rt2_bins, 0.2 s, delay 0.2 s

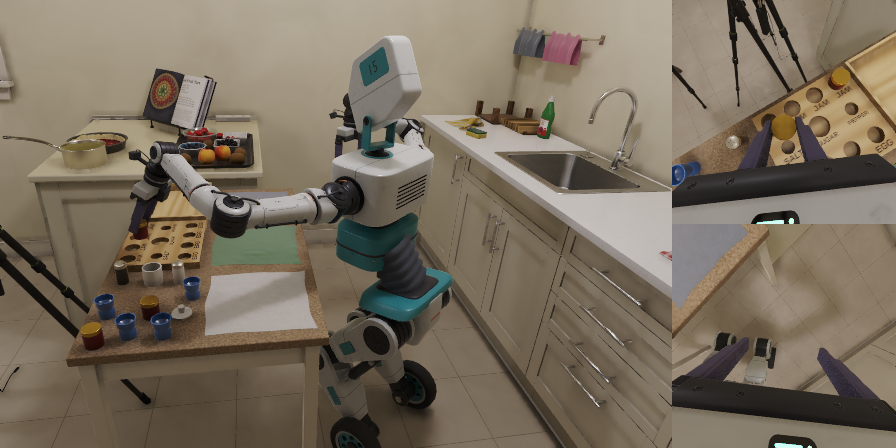R 363 -250 140, 0 0 -100, 0 -100 0, 128. L 504 574 120, 40 20 -90, 44 -90 0, 42. Base. Camera -699 1171 744, 56 -71 -44, -77 -63 4

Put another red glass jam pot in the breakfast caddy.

0 128 128 128 128 128 128 0 156 116 127 128 128 128 180 128 128 128
